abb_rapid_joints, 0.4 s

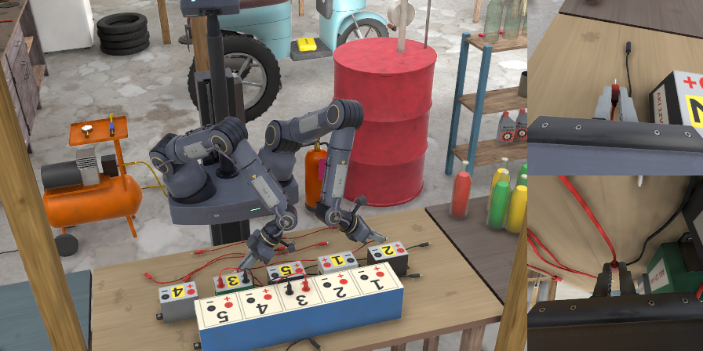R joints -43 74 -7 85 -41 72 -21, 409 -34 38, 1 -68 -74, 100 1 0, 11. L joints 13 51 -1 112 -97 69 -14, 406 430 53, -1 79 -61, 100 5 5, 11. Torso joints 548. Base. Camera 1856 -227 1282, -83 16 -53, 22 97 -5
T_ROB_R: MoveAbsJ [-42.6,74.1,-6.9,85.5,-40.7,72.4,-20.7], vmax, fine, tool0;
T_ROB_R: g_MoveTo 10.7;
T_ROB_L: MoveAbsJ [13.2,50.8,-0.7,111.7,-97.1,68.7,-14.3], vmax, fine, tool0;
T_ROB_L: g_MoveTo 10.8;
Set_torso [547.6];
Set_base [0.0,0.0,0.0];

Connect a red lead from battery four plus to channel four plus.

T_ROB_R: MoveAbsJ [-36.5,59.6,-5.0,94.9,-40.8,63.1,-25.4], vmax, fine, tool0;
T_ROB_R: g_MoveTo 0.0;
T_ROB_L: MoveAbsJ [10.7,36.7,8.7,109.7,-78.6,69.8,-18.6], vmax, fine, tool0;
T_ROB_L: g_MoveTo 0.0;
Set_torso [546.7];
Set_base [-0.2,-0.1,0.0];
